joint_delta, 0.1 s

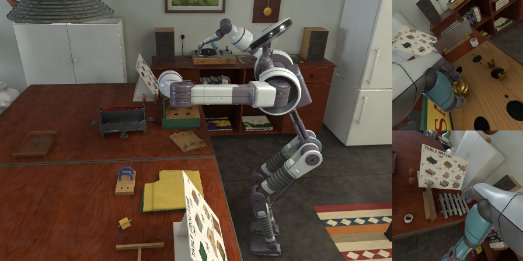R joints 14 76 50 120 69 -99 37, 526 -597 412, 0 0 -100, 91 -40 0, 119, tips 22 -30 142, 30 146 143, 6 147 144. L joints 121 21 -100 94 94 -45 -4, 707 -170 182, 0 1 -100, -26 97 1, 34, tips 22 -29 153, 33 -84 154, 9 -83 154. Torso joints 417. Base. Camera 220 1829 1069, 14 -87 -47, -99 -17 1

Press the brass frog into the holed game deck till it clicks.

R500501500499501500500500t500500500i500500500m500501500 L499501501500501497500485t504461486i497521493m499519492 B500500500
